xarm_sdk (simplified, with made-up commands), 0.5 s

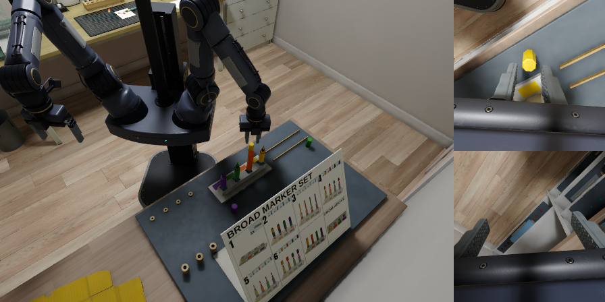R 390 -200 1077, 0 0 -100, 0 100 0, 110. L 206 416 923, 0 0 -100, -13 99 0, 31. Base. Camera 905 366 1726, -62 -4 -78, -9 100 2
right.set_servo_cartesian([389.7, -200.3, 1077.4, -180.0, -0.1, -180.0])
right.set_gripper_position(850)
left.set_servo_cartesian([206.3, 415.7, 923.4, 180.0, -0.1, -172.3])
left.set_gripper_position(241)
base.move(0.0, 0.0, 0.0)

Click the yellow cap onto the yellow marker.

right.set_servo_cartesian([389.7, -200.4, 1077.3, -180.0, -0.1, -180.0])
left.set_servo_cartesian([205.8, 414.9, 899.3, 180.0, -0.2, -172.1])
base.move(0.1, -0.1, 0.0)
